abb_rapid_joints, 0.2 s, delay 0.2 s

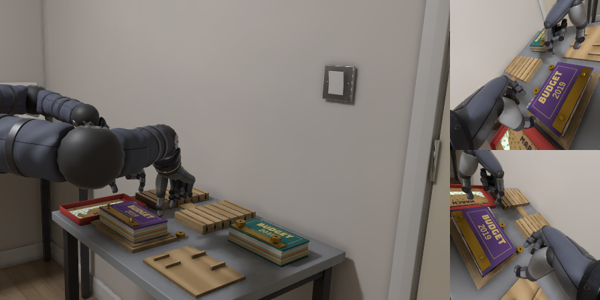R joints 89 54 -96 106 85 -44 16, 547 -150 99, -5 12 -99, 78 63 4, 29, tips 15 16 124, 15 76 126, 6 44 75, -10 40 66, -21 39 60. L joints 85 39 -91 117 52 -63 69, 512 41 99, -1 -13 -99, -94 35 -4, 34, tips 15 -15 125, 15 -83 126, 6 -43 74, -10 -40 66, -21 -39 60. Torso joints 604. Base. Camera 104 -1150 482, 50 84 -21, 86 -51 4
T_ROB_R: MoveAbsJ [89.2,54.2,-95.7,105.8,84.6,-44.3,16.4], vmax, fine, tool0;
T_ROB_R: g_MoveTo 29.0;
T_ROB_R: Set_thumb [14.8,15.9,124.4];
T_ROB_R: Set_index [15.0,75.9,125.5];
T_ROB_R: Set_middle [5.9,43.8,74.5];
T_ROB_R: Set_ring [-10.0,40.1,66.5];
T_ROB_R: Set_little [-21.4,38.9,59.8];
T_ROB_L: MoveAbsJ [85.0,38.6,-91.4,116.9,51.6,-63.4,69.0], vmax, fine, tool0;
T_ROB_L: g_MoveTo 33.8;
T_ROB_L: Set_thumb [15.1,-14.5,124.7];
T_ROB_L: Set_index [15.1,-83.3,125.9];
T_ROB_L: Set_middle [6.0,-43.3,74.3];
T_ROB_L: Set_ring [-9.7,-40.5,65.7];
T_ROB_L: Set_little [-20.8,-39.3,59.6];
Set_torso [604.4];
Set_base [0.0,0.0,0.0];

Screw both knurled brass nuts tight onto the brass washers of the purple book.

T_ROB_R: MoveAbsJ [85.2,42.7,-88.8,84.1,111.5,-56.9,-39.0], vmax, fine, tool0;
T_ROB_R: g_MoveTo 0.0;
T_ROB_R: Set_thumb [15.7,34.1,120.8];
T_ROB_R: Set_index [16.5,57.3,121.0];
T_ROB_R: Set_middle [5.9,43.8,73.5];
T_ROB_R: Set_ring [-10.0,40.1,64.5];
T_ROB_R: Set_little [-21.3,38.9,58.9];
T_ROB_L: MoveAbsJ [88.1,32.3,-93.6,97.2,81.5,-47.4,14.1], vmax, fine, tool0;
T_ROB_L: g_MoveTo 22.0;
T_ROB_L: Set_thumb [15.1,-20.7,124.2];
T_ROB_L: Set_index [15.0,-73.0,125.8];
T_ROB_L: Set_middle [6.2,-43.6,74.5];
T_ROB_L: Set_ring [-9.8,-40.5,65.5];
T_ROB_L: Set_little [-21.2,-39.6,59.5];
Set_torso [602.2];
